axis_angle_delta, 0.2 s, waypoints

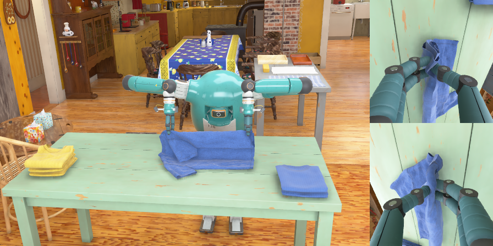R 509 -227 917, 30 0 -95, -95 -1 -30, 1, tips 0 -10 144, 12 9 146, -12 9 145. L 504 175 917, 30 1 -96, 96 0 30, 0, tips 0 6 143, 12 -8 144, -12 -7 144. Base. Camera 2314 183 1661, -92 -17 -35, -16 99 -4

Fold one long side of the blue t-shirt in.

right position: -2.1 0.0 -2.1; rotation: 0.17 0.99 -0.03 1.5; gripper: 0.0; thumb: 0.0 1.8 -0.9; index: 0.0 -1.5 -0.7; middle: 0.0 -1.4 -0.7
left position: -2.1 0.1 -2.0; rotation: -0.10 0.99 0.03 2.0; thumb: 0.0 -1.6 -0.9; index: 0.0 1.3 -0.6; middle: 0.0 1.2 -0.6
base: 0.0 0.0 0.0
